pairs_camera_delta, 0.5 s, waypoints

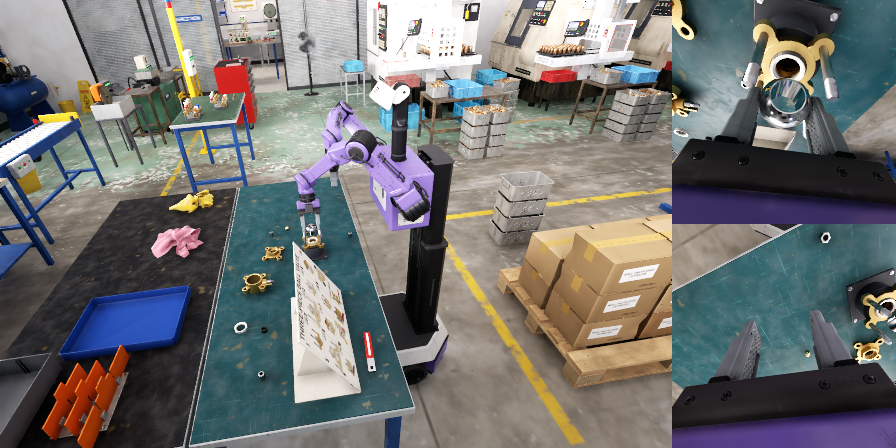R -5 -200 1619, 6 83 55, -8 55 -83, 55. L -106 20 1512, 10 96 25, 99 -13 9, 51. Base. Camera 982, -6 -83 -55

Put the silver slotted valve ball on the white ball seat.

R: position x=+1 y=+0 z=+0 | L: position x=+1 y=+5 z=+3 rotation rx=+0.1 ry=+0.0 rz=+0.1 grip=-10 | base forward=+0 left=+0 turn_left=+0.0
